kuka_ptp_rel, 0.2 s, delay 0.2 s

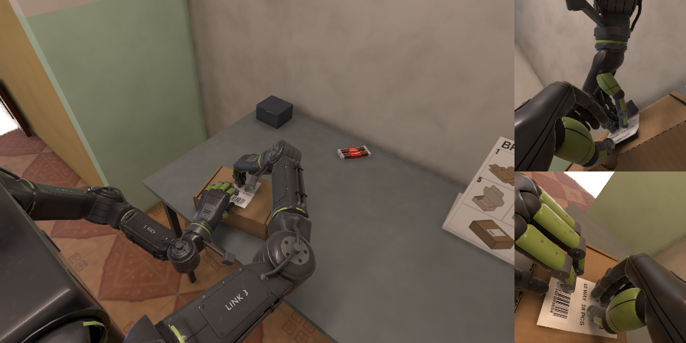R joints 72 7 -73 50 104 -64 -59, 562 60 93, -1 12 -99, -1 99 12, 9, tips 16 35 125, 21 59 126, 4 60 125, -12 60 122, -27 62 109. L joints 38 15 -82 103 -53 -101 86, 493 40 106, 78 24 -57, -54 -18 -82, 20, tips 15 -29 125, 21 -64 125, 4 -64 126, -12 -64 121, -28 -67 109. Torso joints 396. Base. Camera 114 -379 759, 54 47 -70, 65 -76 0

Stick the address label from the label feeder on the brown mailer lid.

R: PTP_REL {A1 -0.05, A2 -0.02, A3 0.00, A4 -0.05, A5 0.00, A6 0.03, A7 -0.07}
R: GRIP(9.2)
L: PTP_REL {A1 -1.09, A2 -0.25, A3 0.52, A4 0.45, A5 -1.11, A6 0.14, A7 -0.73}
L: GRIP(19.9)
